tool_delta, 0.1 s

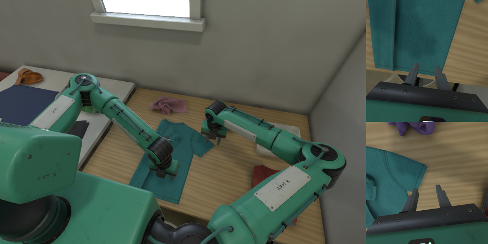R 103 774 516, 0 100 0, 96 0 -28, 42. L -110 774 346, -1 100 0, 96 1 -29, 39. Base. Camera 871, -4 77 64, 100 5 0

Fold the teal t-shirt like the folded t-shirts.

R513498509500500500500 L485514509500500500500
